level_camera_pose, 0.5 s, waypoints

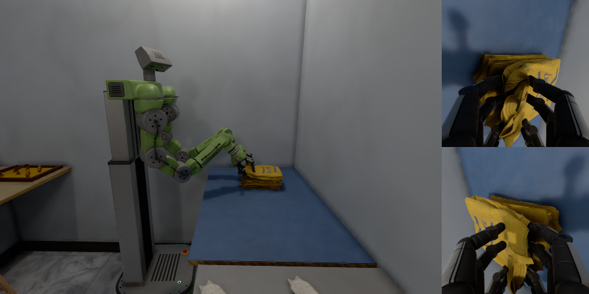R 168 464 1262, 61 79 8, -79 61 3, 32, tips 18 -24 146, 18 24 147, -18 24 147, -18 -24 146. L 174 464 1373, 60 79 -13, 79 -61 -4, 32, tips 19 24 146, 18 -24 147, -18 -25 147, -18 25 147. Base. Camera 563, 0 24 97, 100 1 0
R542616565561579508421561503032t500500500i500500500m500500500r500500500 L543616593560579487579439496032t500500500i500500500m500500500r500500500 B500500500

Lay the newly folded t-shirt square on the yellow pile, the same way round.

R541616566559580508419559503033t500499500m500501500 L542616593558580487581441496032
